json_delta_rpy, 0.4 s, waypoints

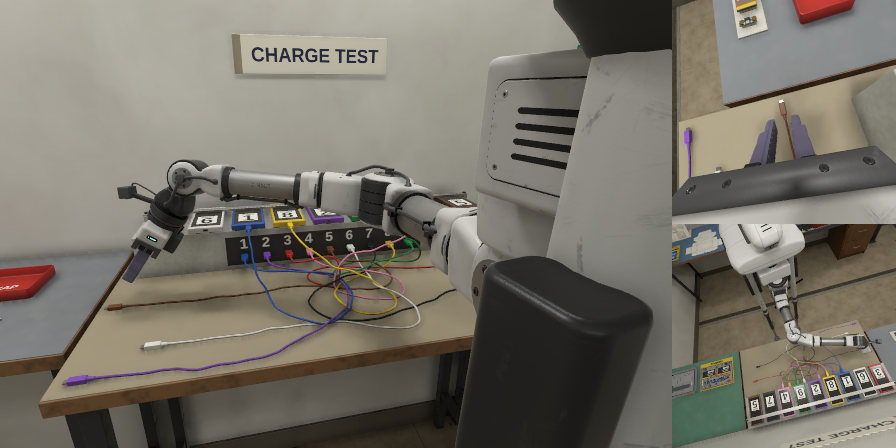R 819 383 77, 12 57 -81, 98 -20 0, 21. Base. Camera 54 271 410, 87 -36 -33, -38 -92 0

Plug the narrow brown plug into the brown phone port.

{"arm": {"position": {"x": 4.0, "y": 35.0, "z": -61.2}, "rotation": {"roll": -0.2, "pitch": -0.1, "yaw": 1.8}}, "base": {"forward": 0.1, "left": 0.0, "turn_left": 0.0}}
